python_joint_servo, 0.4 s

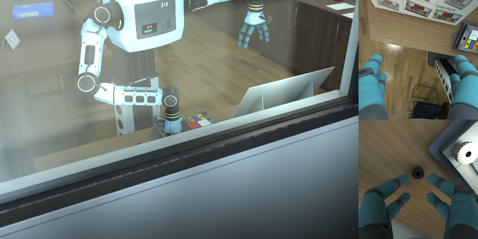R joints 32 35 -63 100 -137 81 111, 412 -123 39, 6 5 -100, -56 83 1, 30, tips 19 -23 131, 19 23 131, -19 23 131, -19 -23 131. L joints 117 98 -103 133 -83 103 -54, 322 361 337, 0 0 -100, 0 -100 0, 112, tips 19 66 131, 19 -66 131, -19 -66 131, -19 66 131. Torso joints 788. Base. Camera 1537 -896 966, -71 49 -51, 59 81 -3
right.servo_j([0.560, 0.607, -1.103, 1.743, -2.400, 1.421, 1.941])
right.gripper.move(0.030)
right.move_thumb(0.019, -0.023, 0.131)
right.move_index(0.019, 0.023, 0.131)
right.move_middle(-0.019, 0.023, 0.131)
right.move_ring(-0.019, -0.023, 0.131)
left.servo_j([2.050, 1.706, -1.794, 2.314, -1.443, 1.797, -0.942])
left.gripper.move(0.112)
left.move_thumb(0.019, 0.066, 0.131)
left.move_index(0.019, -0.066, 0.131)
left.move_middle(-0.019, -0.066, 0.131)
left.move_ring(-0.019, 0.066, 0.131)
torso.move(0.788)
base.move(0.000, 0.000, 0.000)

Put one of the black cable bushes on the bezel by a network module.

right.servo_j([0.549, 0.594, -1.114, 1.704, -2.415, 1.388, 1.930])
right.move_middle(-0.019, 0.022, 0.131)
right.move_ring(-0.019, -0.022, 0.131)
